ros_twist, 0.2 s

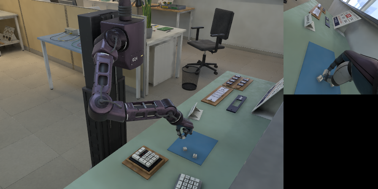R 441 -114 842, 2 2 -100, 55 84 3, 4, tips 13 27 105, 13 52 106, 6 37 59, -8 34 53, -18 34 47. Base. Camera 735 -940 1502, -47 75 -47, 85 53 1

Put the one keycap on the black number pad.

twist: {linear: {x: -0.138, y: -0.151, z: 0.000}, angular: {x: 0.00, y: 0.00, z: -1.34}}
gripper: {position: 0.000}
thumb: {thumb_x: 0.000, thumb_y: 0.000, thumb_z: 0.000}
index: {index_x: 0.000, index_y: 0.000, index_z: 0.000}
middle: {middle_x: 0.000, middle_y: 0.000, middle_z: 0.000}
ring: {ring_x: 0.000, ring_y: 0.000, ring_z: 0.000}
little: {little_x: 0.000, little_y: 0.000, little_z: 0.000}
cmd_vel: {linear: {x: 0.000, y: 0.000}, angular: {z: 0.00}}
